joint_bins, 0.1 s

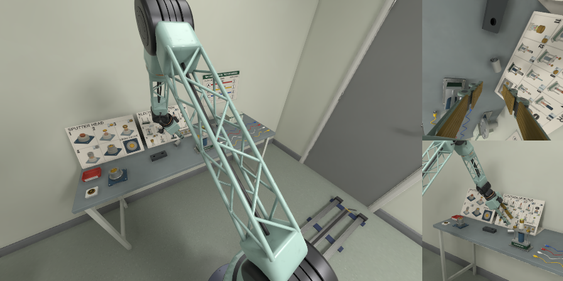R joints -5 45 101 104 -26 -24, 971 -60 151, 45 -39 -80, 89 21 40, 62. Torso joints 153. Base. Camera 56 168 776, 69 -39 -61, -49 -87 0

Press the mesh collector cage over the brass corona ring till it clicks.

122 135 122 126 115 107 89 128 128 128 128
